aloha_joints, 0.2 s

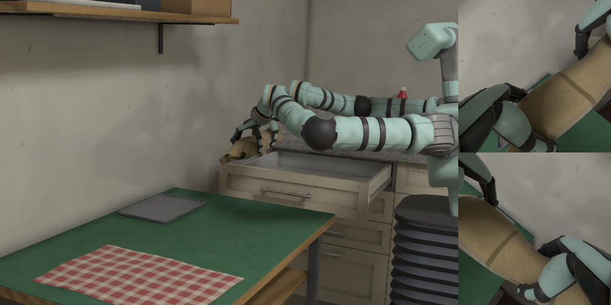R joints 96 21 -57 69 80 -96 97, 639 71 1019, 0 18 -98, 100 0 0, 35, tips 12 15 104, 18 60 105, 4 64 104. L joints 83 62 -54 92 92 -83 77, 640 195 1020, 0 -18 -98, -100 0 0, 56, tips 12 -3 105, 18 -71 105, 4 -72 105. Torso joints 206. Base. Camera -107 1802 1369, 44 -87 -20, -89 -46 3
[1.451, 1.086, -0.949, 1.614, 1.605, -1.442, 1.344, 0.70, 0.012, -0.003, 0.105, 0.018, -0.071, 0.105, 0.004, -0.072, 0.105, 1.682, 0.370, -0.986, 1.211, 1.394, -1.671, 1.698, 0.43, 0.012, 0.015, 0.104, 0.018, 0.060, 0.105, 0.004, 0.064, 0.104, 0.206, 0.000, 0.000, 0.000]

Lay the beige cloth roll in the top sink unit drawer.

[1.452, 1.087, -0.949, 1.615, 1.606, -1.443, 1.346, 0.51, 0.014, -0.022, 0.104, 0.017, -0.057, 0.104, 0.004, -0.072, 0.105, 1.682, 0.372, -0.985, 1.214, 1.396, -1.673, 1.698, 0.25, 0.014, 0.031, 0.101, 0.017, 0.047, 0.102, 0.004, 0.064, 0.104, 0.206, 0.002, -0.008, 0.000]
